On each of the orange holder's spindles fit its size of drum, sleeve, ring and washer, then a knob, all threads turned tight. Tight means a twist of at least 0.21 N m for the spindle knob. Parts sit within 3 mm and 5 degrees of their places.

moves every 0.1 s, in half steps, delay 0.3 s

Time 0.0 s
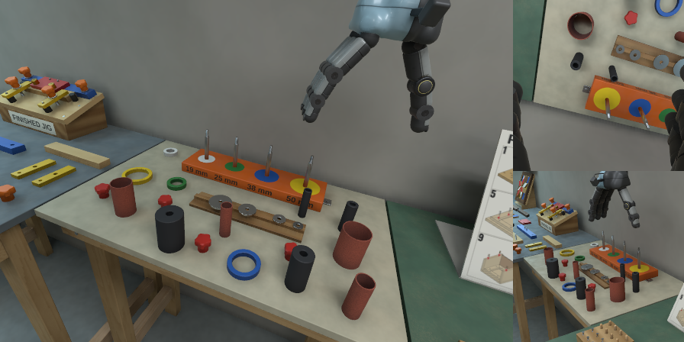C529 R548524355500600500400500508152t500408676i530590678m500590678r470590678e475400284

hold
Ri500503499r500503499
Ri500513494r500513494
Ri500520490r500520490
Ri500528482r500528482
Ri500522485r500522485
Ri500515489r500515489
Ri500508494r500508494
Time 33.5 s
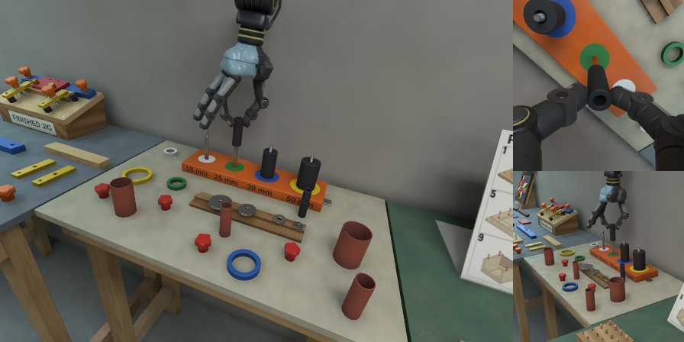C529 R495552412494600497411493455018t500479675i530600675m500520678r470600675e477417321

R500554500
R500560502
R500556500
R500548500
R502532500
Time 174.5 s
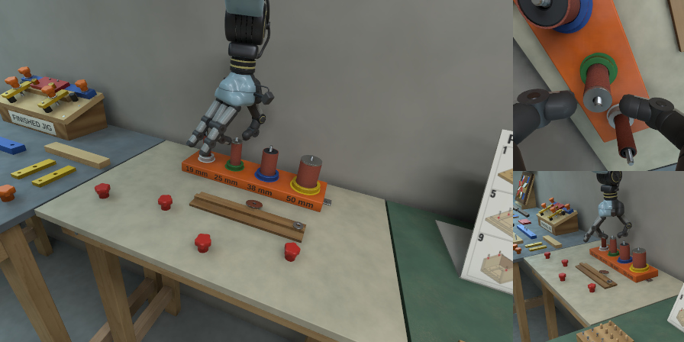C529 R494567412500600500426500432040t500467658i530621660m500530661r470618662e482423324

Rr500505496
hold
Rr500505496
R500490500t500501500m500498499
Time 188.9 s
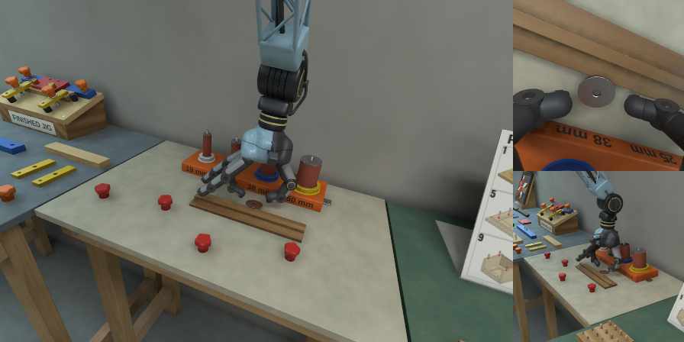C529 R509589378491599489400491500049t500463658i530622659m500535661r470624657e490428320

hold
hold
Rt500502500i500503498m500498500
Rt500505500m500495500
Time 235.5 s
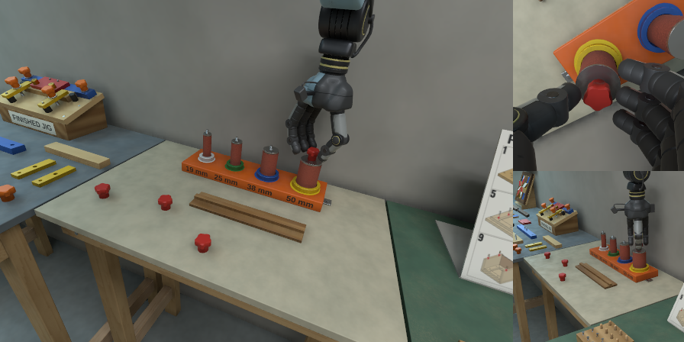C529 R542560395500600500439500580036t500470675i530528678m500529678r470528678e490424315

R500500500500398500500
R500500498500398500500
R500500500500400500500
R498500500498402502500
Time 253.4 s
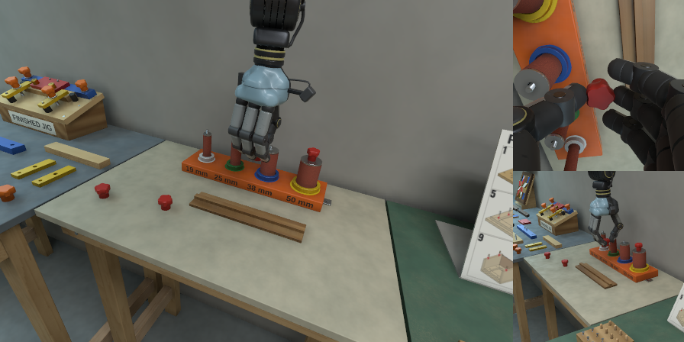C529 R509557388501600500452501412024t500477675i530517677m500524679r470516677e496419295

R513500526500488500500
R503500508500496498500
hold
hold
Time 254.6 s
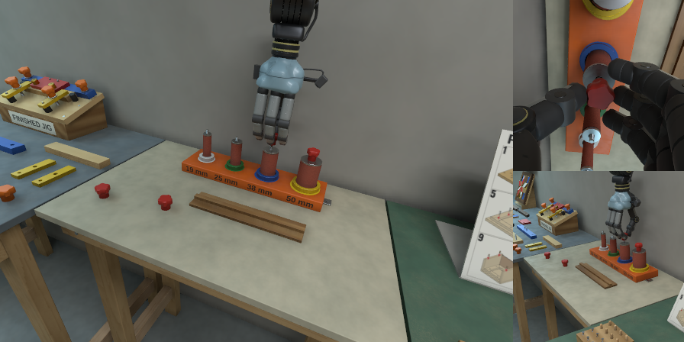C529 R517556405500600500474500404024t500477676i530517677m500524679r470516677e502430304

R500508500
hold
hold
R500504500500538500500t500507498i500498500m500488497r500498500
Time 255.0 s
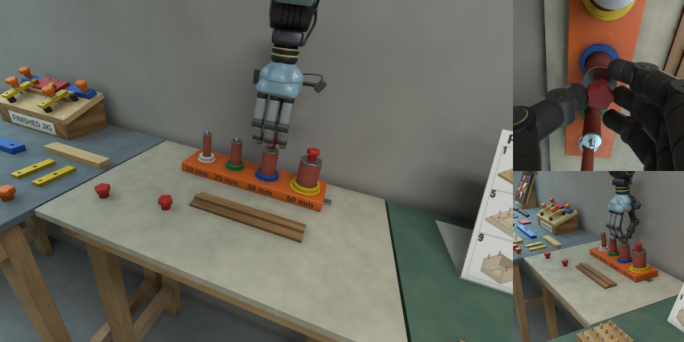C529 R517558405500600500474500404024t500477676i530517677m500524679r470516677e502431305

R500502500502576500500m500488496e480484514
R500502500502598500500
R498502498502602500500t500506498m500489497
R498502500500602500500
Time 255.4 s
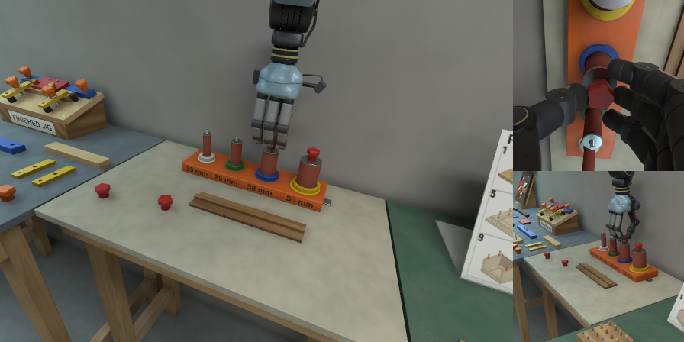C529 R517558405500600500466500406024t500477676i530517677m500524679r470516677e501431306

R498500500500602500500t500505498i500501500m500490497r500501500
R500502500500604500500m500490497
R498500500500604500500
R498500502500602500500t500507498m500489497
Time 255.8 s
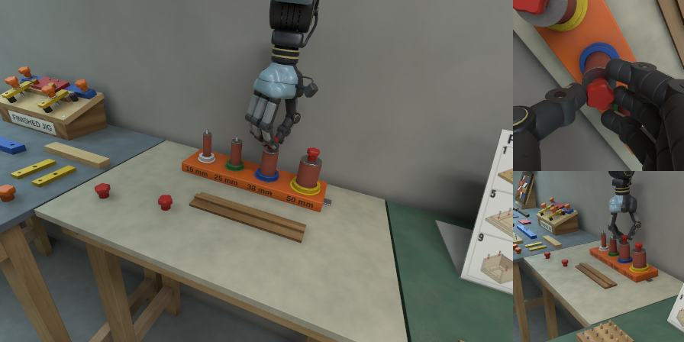C529 R517559404500600500414500449024t500477676i530516677m500524679r470514677e495426309

R498500500502602500500t500509497i500499499r500499499
R498500500502604500500t500510497i500498499m500489496r500498499
R498498500500606500500e465486526
R498498502500606500500m500488496
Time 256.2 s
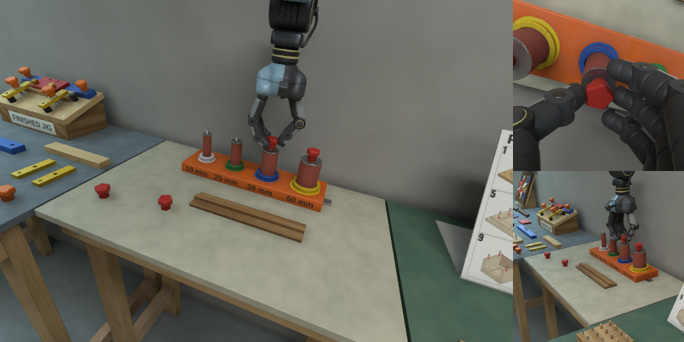C529 R517559404500600500402500518024t500476676i530516677m500523679r470515677e487421315

R498498502500606500500
R498498502502606500500t500510497
R498498504500606500500
R500498504500606500500
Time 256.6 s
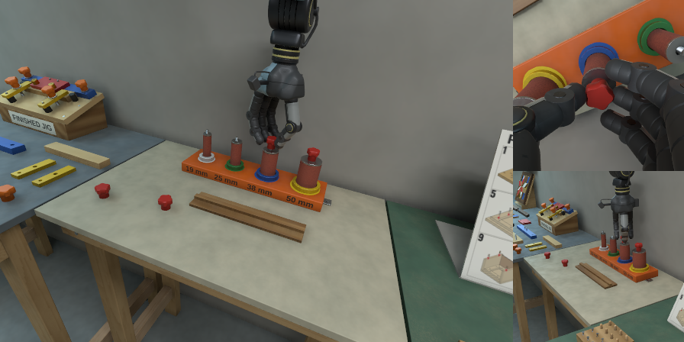C529 R517559404500600500432500574024t500476676i530515676m500523679r470514676e480418320

R500498504500606500500
R500498504502606498500
R500498504502606498500
R500496504502606500500
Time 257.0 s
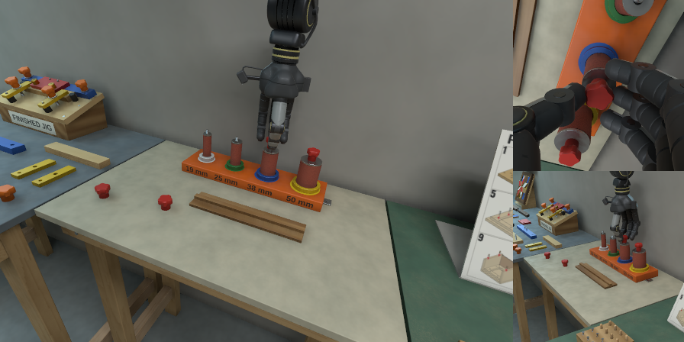C529 R517559404500600500509500600024t500476676i530515676m500523679r470514676e472416326

R500496504502606500500
R500496504500606500500e465500526
R500496504500606500500t500509497m500489496
R502496504500582500500t500504499m500494498
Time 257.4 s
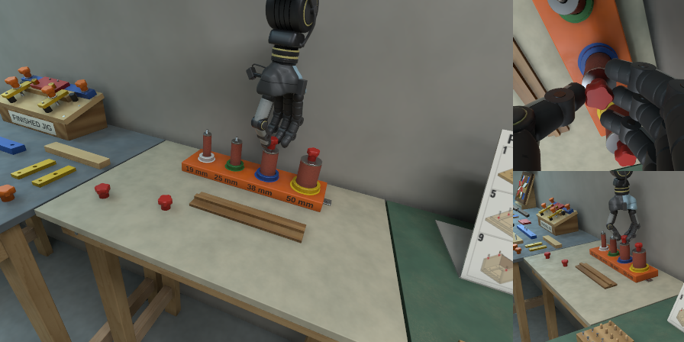C529 R517559404500600500568500574024t500476676i530515676m500523679r470514676e464415332

R500496504500542498500t500499500m500499500
R500496504500508498500i500501500m500500499r500501500
Rt500499500m500500499
R502500500500472500500t500499500i500502500m500500499r500502500
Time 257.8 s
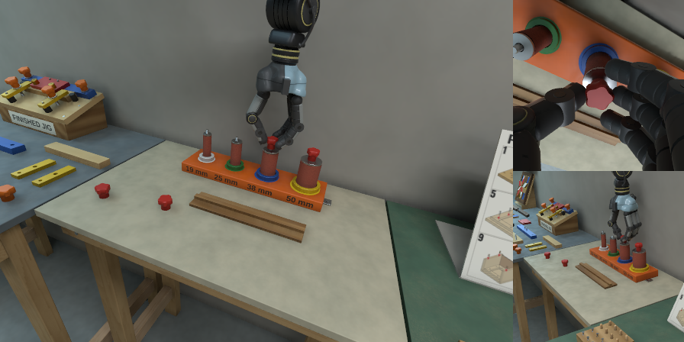C529 R517559404500600500600500509024t500476676i530515676m500523679r470514676e457416337

R500500500500434500500t500499500i500502500m500501500r500502500
R500500498500406500500t500495499i500506500m500505500r500506500
R500500498500396500500t500492500i500510501m500506500r500511501
R500500498500394500500t500492500i500510502m500504500r500511502
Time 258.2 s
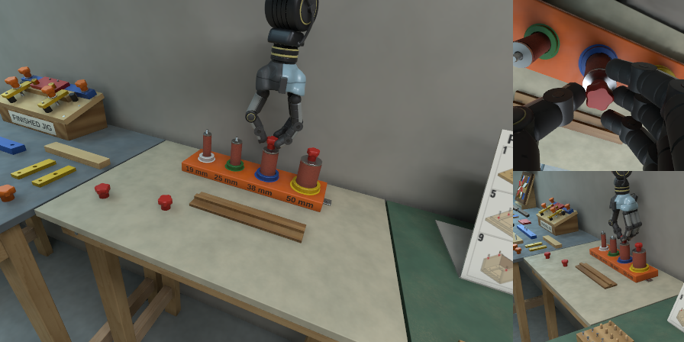C529 R517559404501600500600500505027t500474676i530516676m500525679r470515676e457416337

R500500500498394500500t500497500m500501500
R500500500498396500500t500501500i500504501r500505501
R500500500500396500500
R502500498500396500500m500499500
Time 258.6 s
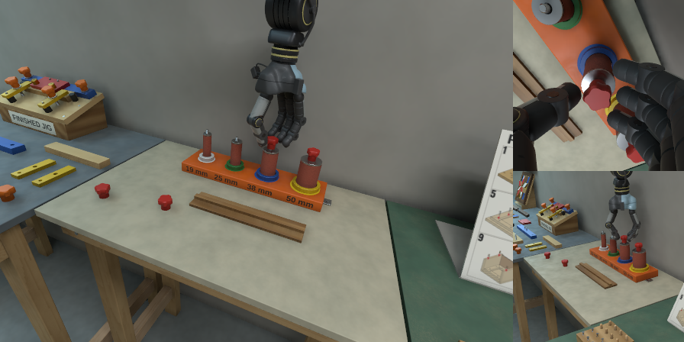C529 R517559404500600500573499568038t500468676i530524677m500530679r470524677e464415332

R502500498500394500500i500501500e544508467
R500502500498394500500
R500502500498396500500
R500500500498396500500
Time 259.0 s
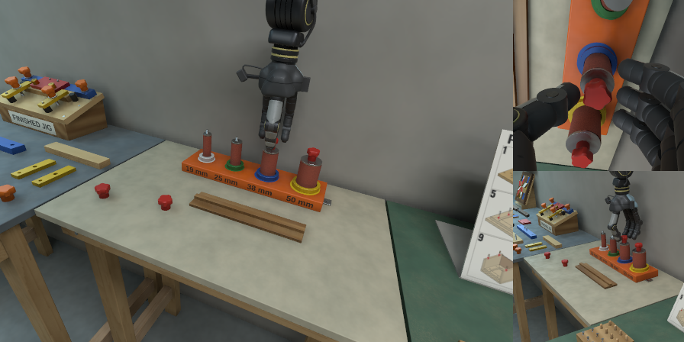C529 R517559404501600500509500600037t500469676i530528678m500529679r470528678e471416326

R498500500500396502500
R500500498500396502500
R500502498500396500500
R500500500500398500500e542520471
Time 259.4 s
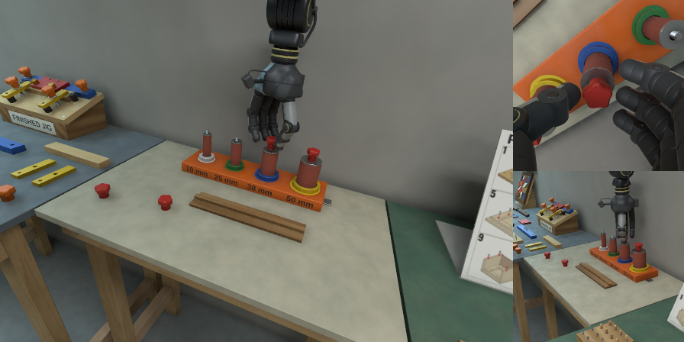C529 R517559404501600500439501579036t500469676i530528678m500529679r470528678e479418321

R498500500498400500500
R502502500498400500500
R500502500500400500500
R500500500500400500500
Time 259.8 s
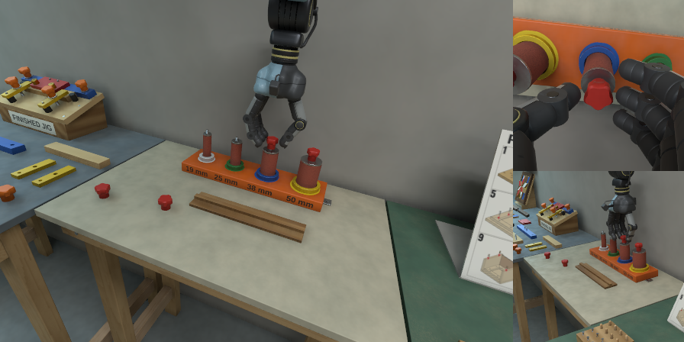C529 R517559404500600500402500519036t500469676i530528678m500529679r470529678e487421315

R500500498500398500500m500499500
R498500500500400500500t500504500i500496500m500495500r500496500e542530473
R498502500498402502500t500505500i500495500m500494500r500495500
R500502500498410502500t500505500i500495500m500494500r500495500
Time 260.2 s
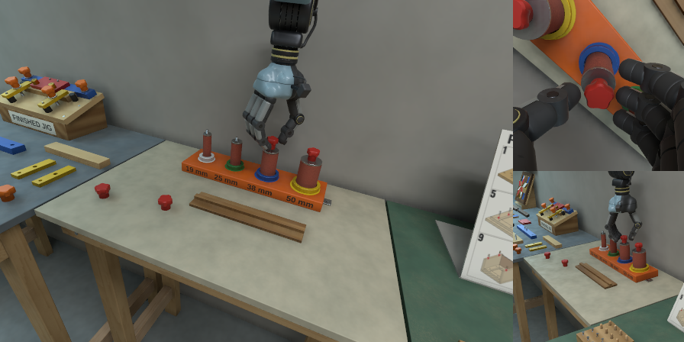C529 R517559404501600500413501451036t500469676i530528678m500529679r470529678e494425310

R500502500500440500500t500505500i500495500m500494500r500495500
Rt500505500i500495500m500499499r500495500
Rt500501500i500499500m500498499r500499500
Rt500505498i500499499m500496498r500499499
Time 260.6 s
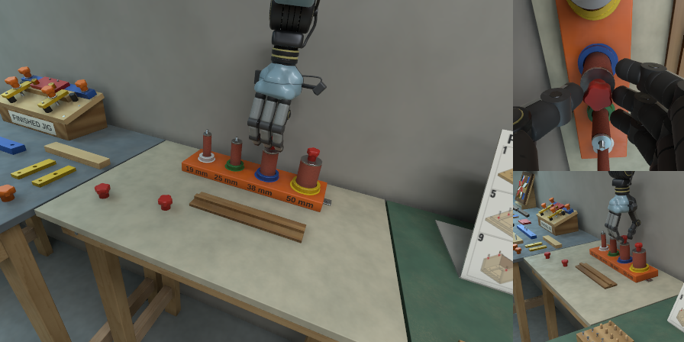C529 R517559404500600500464500407028t500473676i530524678m500524679r470524678e502431305

Rt500509497i500498499m500493498r500498499
R498500500500520500500t500511496i500496499m500492498r500496499
R498500500500558500500i500496499r500497499
R498500498500586500500t500511496i500496499m500491498r500497499
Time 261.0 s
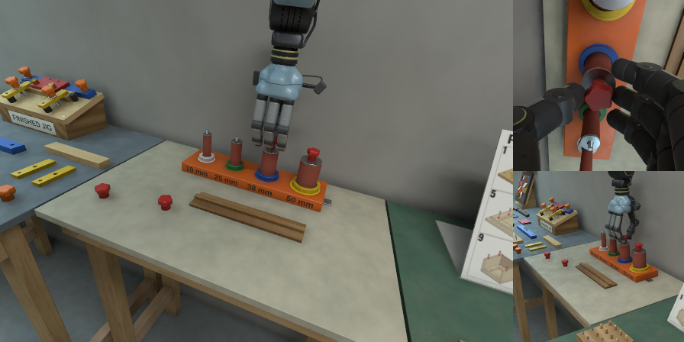C529 R517559404501600500474501403026t500475676i530521678m500524678r470521678e503432304

R498498498500600500500r500498499
R498498498500602500500
R498498498502604500500
R496498500502604500500e465476522
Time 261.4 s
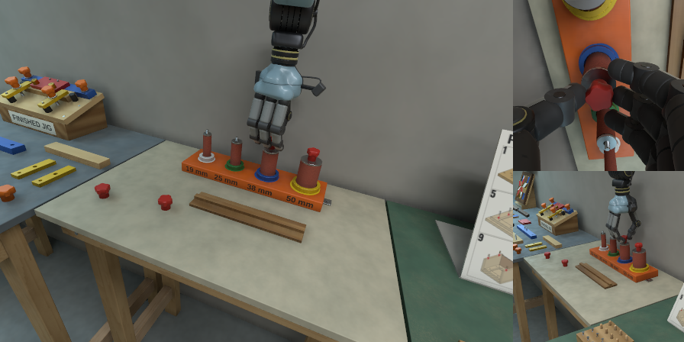C529 R517559404500600500444500417024t500476675i530517677m500523678r470518677e499429307

R496498500500604500500
R498498500500604500500
R496496500500602498500
R496496500500604498500
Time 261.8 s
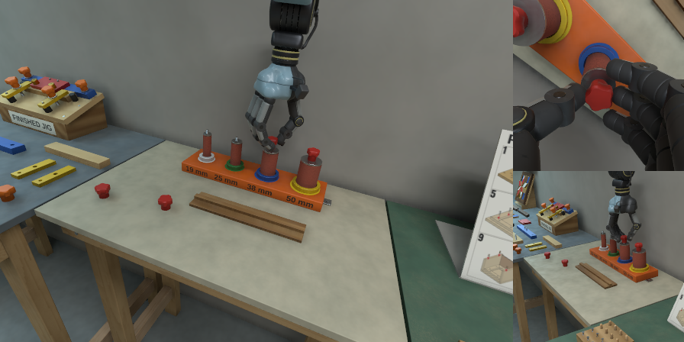C529 R517559404500600501404500474024t500476675i530516676m500523679r470517676e492424311

R496498502500606500500m500490497r500499500
R498496502500608500500
R498496502502608500500
R496496502502608498500
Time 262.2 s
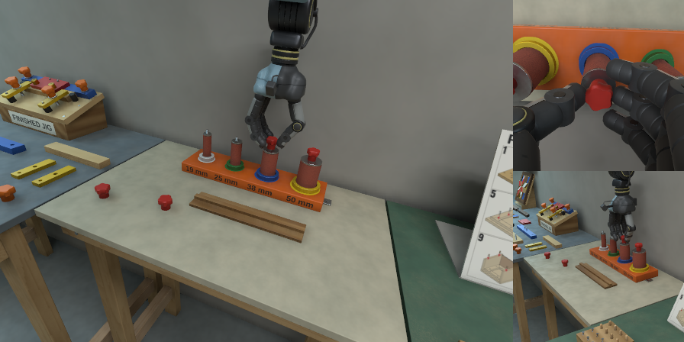C529 R517559404500600500410500543024t500476675i530516676m500523679r470517676e484420317

R498496502500606498500e463488526
R498496502500606500500
R498496502500608500500
R498494502502608500500
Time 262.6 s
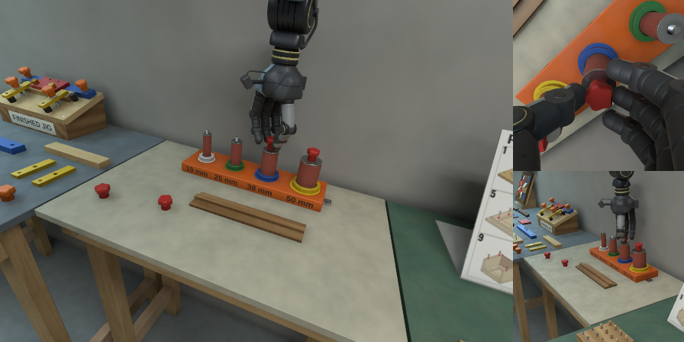C529 R517559404500600501463499593024t500476675i530516676m500523679r470516676e476417322

R498494504500606500500
R498494502500606500500
R498496504500606500500
R500494504502606500500
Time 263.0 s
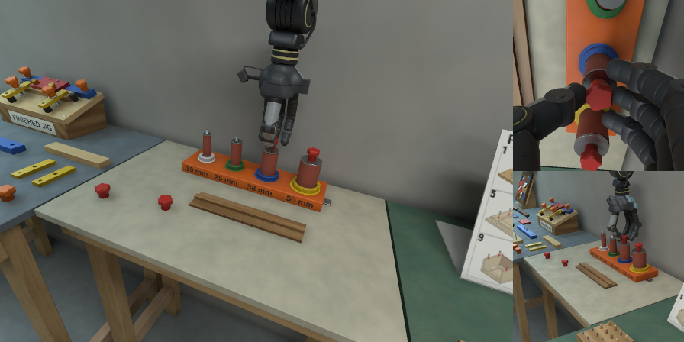C529 R517560404500600500536500593024t500476675i530516676m500523679r470516676e469416328

R500494504502606500500
R500494502500600500500t500508498m500492498
R500494502500564500500t500503499m500497499
Rt500499500m500500499
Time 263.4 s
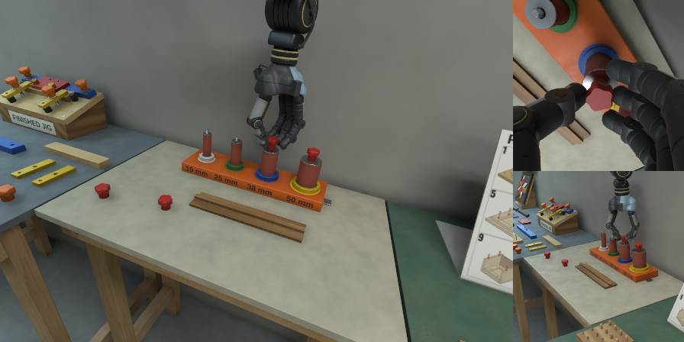C529 R517560404500600500590500545024t500477675i530516676m500523679r470516676e461415334

R500496500500500500500i500501500m500500499r500501500
R500496502500488500500t500499500i500502500r500502500
R500498500500456500500t500499500m500501500
R500500498500420500500t500497500i500504500m500503500r500504500
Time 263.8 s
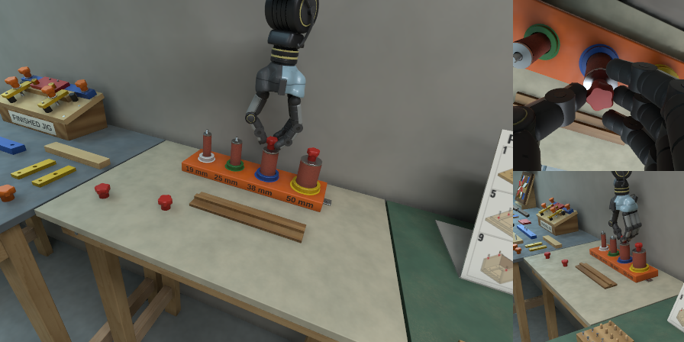C529 R517559404500600500600500499026t500476676i530516676m500525679r470516676e456416338

R500502498498398500500t500494500i500509501m500505500r500508501
R500500500498394498500t500494500i500509501m500504499r500509501
R500500500500394500500t500496500i500508501m500501499r500508501e542500467
R500500498500394500500r500505501
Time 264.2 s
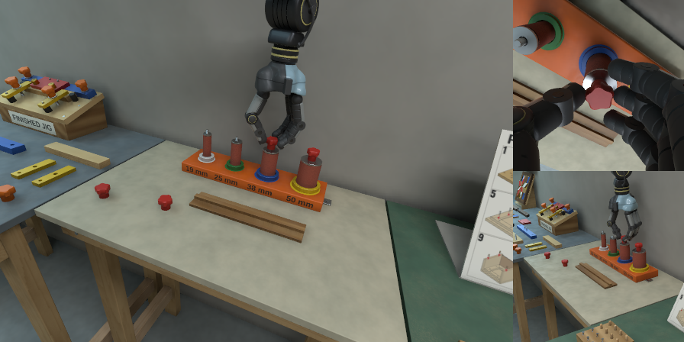C529 R517559404500600500596500528029t500474676i530518676m500526679r470518676e459415335

R502500498500396500500
R500500500498396500500
R498500500498396500500
R500500500500396500500
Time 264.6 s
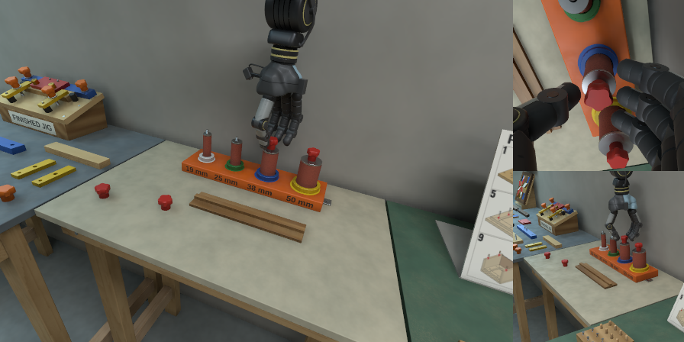C529 R517559404500600500552500586037t500469676i530527677m500529678r470527677e467415329

R500502500500394502500
R500500498498394500500e546514467
R500500500498396500500
R500500500500396500500
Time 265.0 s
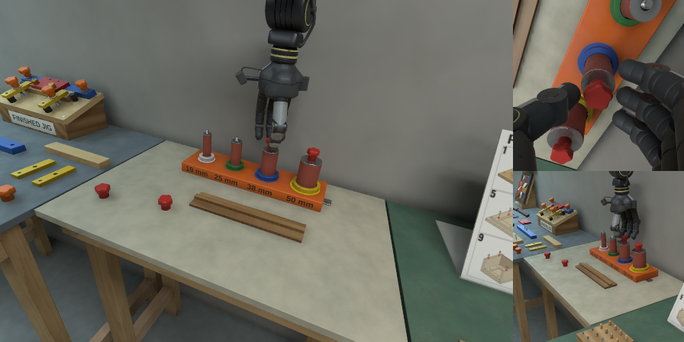C529 R517559404501600500481500598037t500469676i530528678m500529678r470528678e474416324

R500502500500396502500
R500502498500398500500
R500500498500400500500
R498500500500400500500
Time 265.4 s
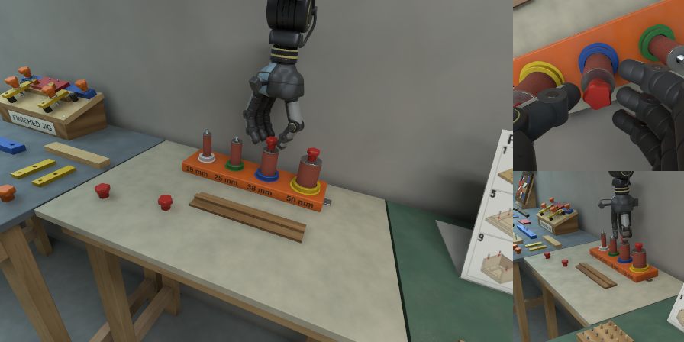C529 R517559404501600500420500560037t500469676i530528678m500529678r470528678e483419318

R500502500498400500500
R500500500498400500500
R500500500498398502500
R500500500500398502500t500502500i500499500m500498500r500499500
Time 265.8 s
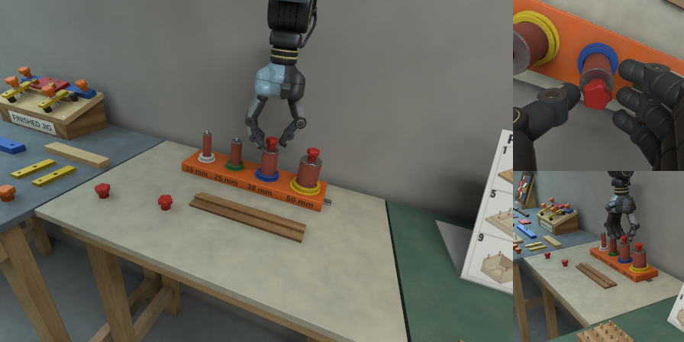C529 R517559404500600501400500493037t500469676i530528678m500529678r470528678e490423313

R500502500500402500500t500505500i500496500m500495500r500496500e540530472
R498502500500404500500m500491500
R498500500500424500500t500505500m500495500r500496500
R500500500500460500500t500505500i500496500m500495500r500496500
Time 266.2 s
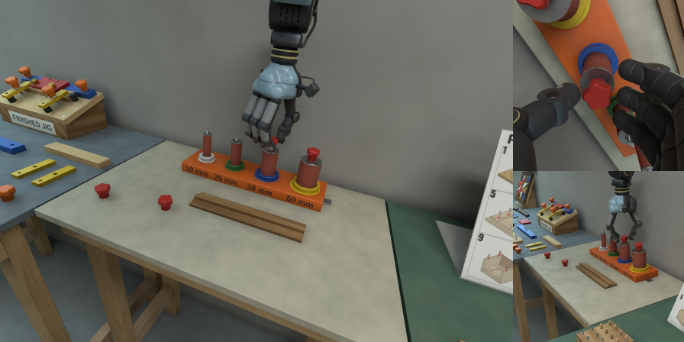C529 R517559404500600500424500436037t500469676i530528678m500529678r470528678e497428308

R500500500500488500500t500500499m500500499r500496501
Rt500499500i500496501m500500499r500496501
Rt500502499i500501500m500499499r500501500
R500500500500508500500t500507499i500500499m500496500r500500499
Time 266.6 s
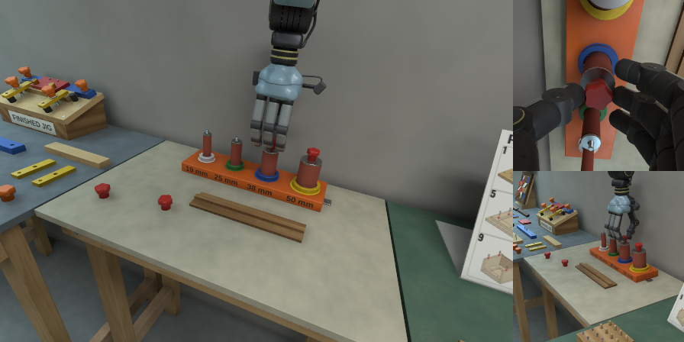C529 R517559404501600500474500404026t500474676i530524677m500523678r470523678e503432304

R498500500500538500500t500511497i500498499m500494499r500498498
R498500500500574500500t500513496i500496498m500493498r500496498
R498500498500594500500i500496499m500493498
R498500498500602500500m500492498
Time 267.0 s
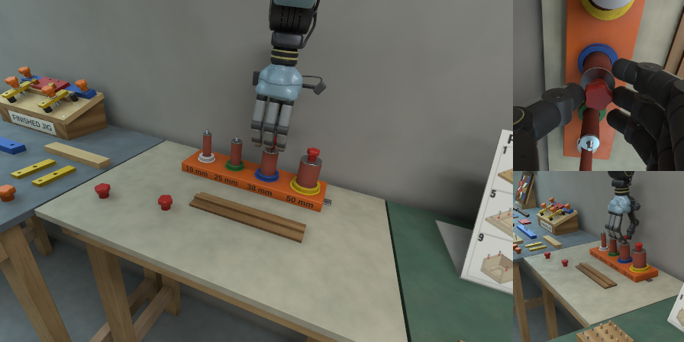C529 R517559404500600500473500404026t500474676i530522678m500523678r470521678e503432304

R498500498502602500500
R498498498500604498500r500499500
R498498498500604500500e465476522
R496498498500604500500
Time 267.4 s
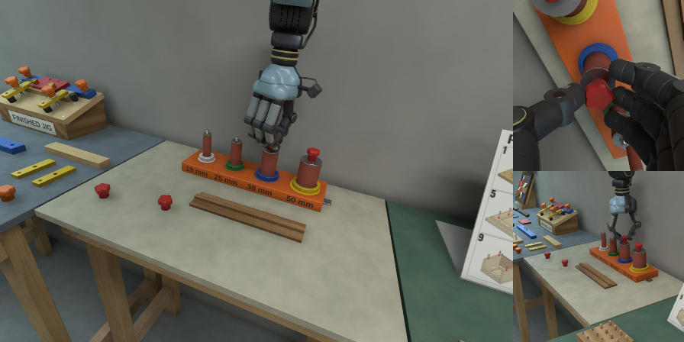C529 R517559404500600500424500435024t500476676i530518676m500523678r470518676e497427308

R496498498502602500500
R496498498500602500500
R496498498500604500500
R496498500500606500500
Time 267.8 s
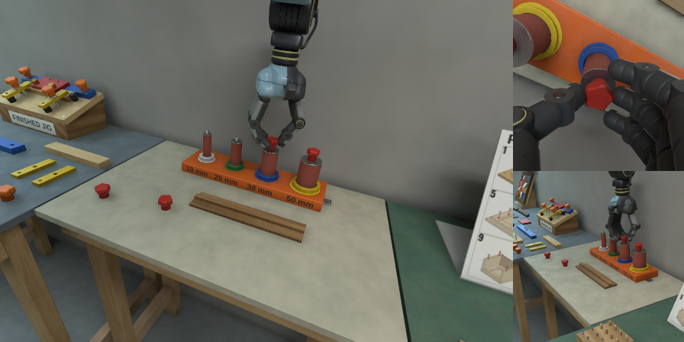C529 R517559404500600500400500500024t500476675i530518676m500523678r470517676e490423313

R496496500500608500500m500491497r500499500
R496496500500608500500
R496496500500608500500
R496496502500606500500t500510497i500499500m500490497e461490526
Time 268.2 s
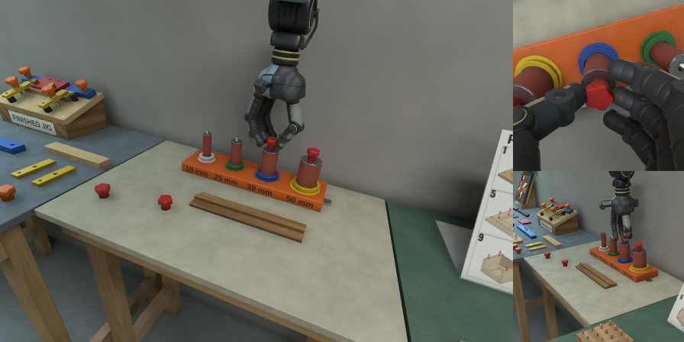C529 R517560404500600501425500566024t500476675i530517676m500523678r470517676e482419319

R496496502500606500500
R496496502500606500500
R496496503500608500500
R496496503500608500500
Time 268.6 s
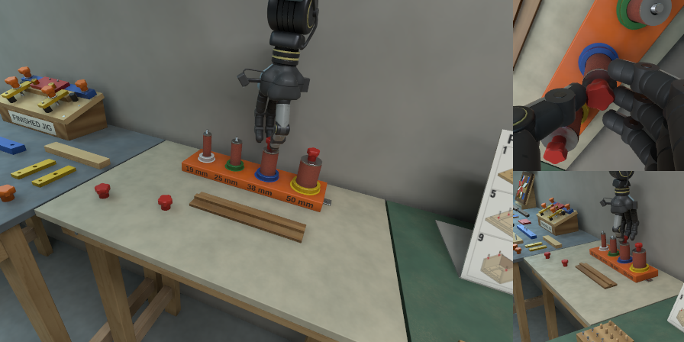C529 R517560404500600500490500600024t500477675i530517676m500524678r470516676e474417324

R498496504500608500500
R498496504500606500500
R498494504500606500500
R498494504500608500500
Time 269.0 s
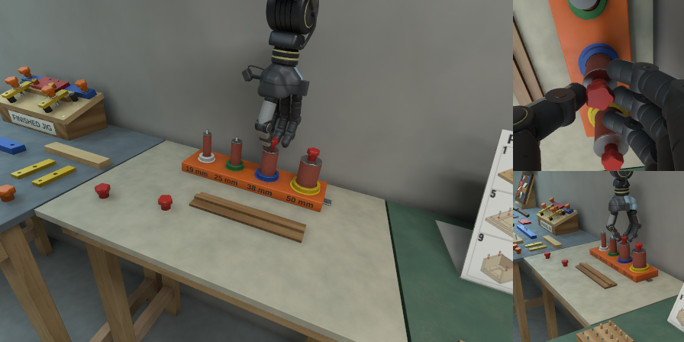C529 R517560403500600500560500580024t500477676i530517676m500524678r470516676e466416330

R498494504500584498500t500505498m500494498
R500496502500542498500t500499500m500499500
R500496502i500501500m500500499r500501500
R500496502500498500500t500499500
